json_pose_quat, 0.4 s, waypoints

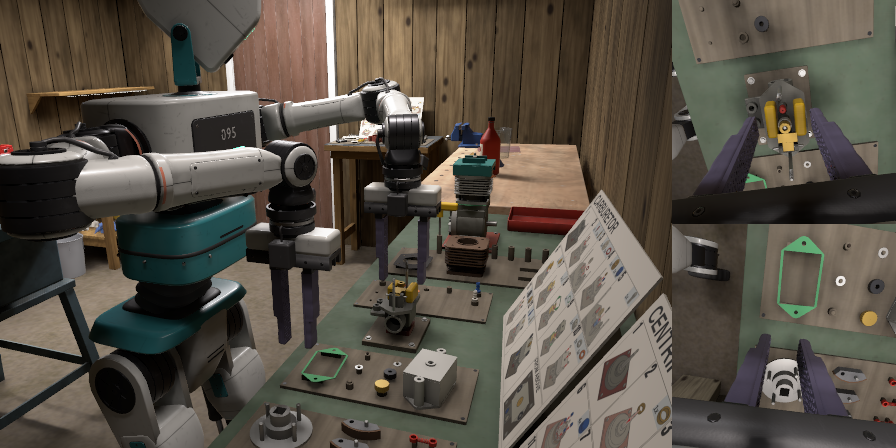R 386 -215 96, 0 0 -100, 100 3 0, 31. L 473 39 110, 0 0 -100, 100 3 0, 60. Base. Camera 732 -863 480, -38 88 -28, 92 39 -3
{"right": {"position": [0.386, -0.215, 0.096], "rotation": [0.001, -0.698, -0.716, 0.002], "gripper": 0.031}, "left": {"position": [0.473, 0.039, 0.110], "rotation": [0.001, 0.697, 0.717, 0.000], "gripper": 0.060}, "base": [0.000, 0.000, 0.000]}

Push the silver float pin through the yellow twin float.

{"left": {"position": [0.473, 0.039, 0.097], "rotation": [0.002, 0.697, 0.717, 0.001]}}
